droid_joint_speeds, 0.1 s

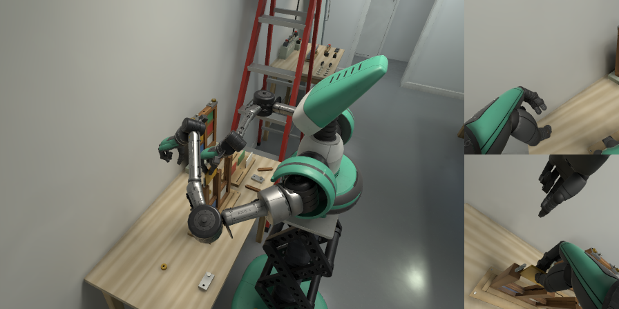R joints 91 10 -89 108 52 -100 97, 403 86 340, 2 -3 -100, 100 -7 2, 0, tips 14 39 124, 22 53 126, 6 54 125, -10 43 56, -22 42 51. L joints 72 46 -55 110 53 -92 51, 516 158 411, 0 0 -100, -100 0 0, 30, tips 15 -24 124, 23 -70 125, 6 -69 125, -10 -40 66, -21 -39 60. Torso joints 366. Base. Camera -33 886 1158, 30 -72 -62, -90 -43 5

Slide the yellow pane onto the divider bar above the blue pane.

[0.03, 0.20, -0.20, 0.13, 0.02, 0.43, -0.08, 1.00, 0.000, 0.000, 0.000, 0.000, 0.000, 0.000, 0.000, 0.000, 0.000, 0.000, 0.000, 0.000, 0.000, 0.000, 0.000, 0.09, -0.03, 0.04, -0.02, 0.05, -0.08, -0.02, 0.69, 0.000, 0.000, 0.000, 0.000, 0.000, 0.000, 0.000, 0.000, 0.000, 0.000, 0.000, 0.000, 0.000, 0.000, 0.000, -0.038, 0.000, 0.000, 0.00]
